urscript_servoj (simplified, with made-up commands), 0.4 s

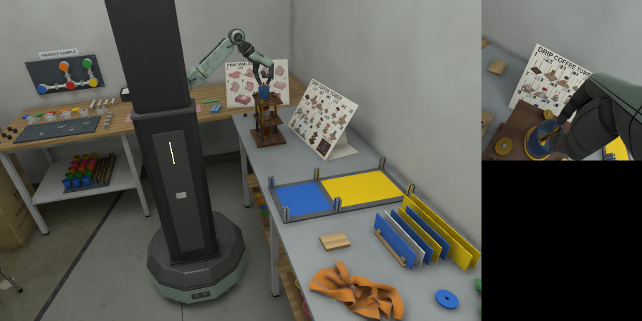R joints 80 5 122 -10 -91 17, 149 -487 330, 3 0 -100, -16 -99 -1, 8, tips 19 37 149, 21 75 150, 8 52 88, -13 48 79. Torso joints 837. Base. Camera -1389 -131 885, 83 -11 -54, -18 -98 -7
servoj([1.3972, 0.0787, 2.1232, -0.1768, -1.5832, 0.2881])
rq_move(238)
set_thumb([0.019, 0.037, 0.149])
set_index([0.021, 0.075, 0.150])
set_middle([0.008, 0.052, 0.088])
set_ring([-0.013, 0.048, 0.079])
set_torso([0.837])
set_base([0.000, 0.000, 0.0000])

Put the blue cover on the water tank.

servoj([1.3973, 0.1387, 2.1911, -0.1785, -1.7090, 0.2652])
set_index([0.020, 0.076, 0.150])
set_middle([0.008, 0.052, 0.089])
